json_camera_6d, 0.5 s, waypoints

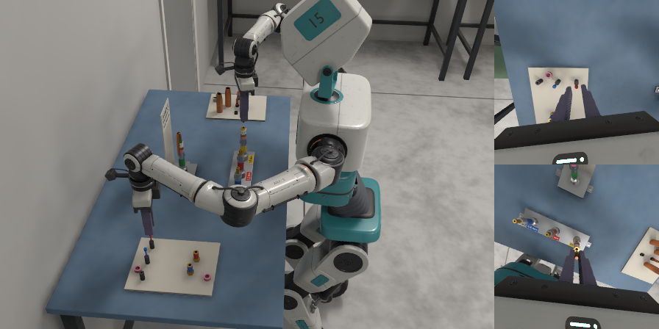R -12 -169 1766, -1 79 62, -18 -61 77, 11. L -288 184 1485, -1 78 62, -8 -62 78, 24. Base. Camera 2008, 1 -78 -62
{"right": {"position": [-0.012, -0.169, 1.766], "rotation": [-0.984, 0.100, -0.147, -0.178, -0.610, 0.773], "gripper": 0.011}, "left": {"position": [-0.288, 0.184, 1.485], "rotation": [-0.997, 0.042, -0.067, -0.079, -0.622, 0.779], "gripper": 0.024}, "base": [0.000, 0.000, 0.000]}

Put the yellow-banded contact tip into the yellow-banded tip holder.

{"right": {"position": [-0.012, -0.160, 1.773], "rotation": [-0.984, 0.099, -0.147, -0.177, -0.610, 0.772], "gripper": 0.000}, "left": {"position": [-0.288, 0.185, 1.485], "rotation": [-0.997, 0.042, -0.068, -0.079, -0.622, 0.779], "gripper": 0.024}, "base": [0.000, 0.000, 0.000]}
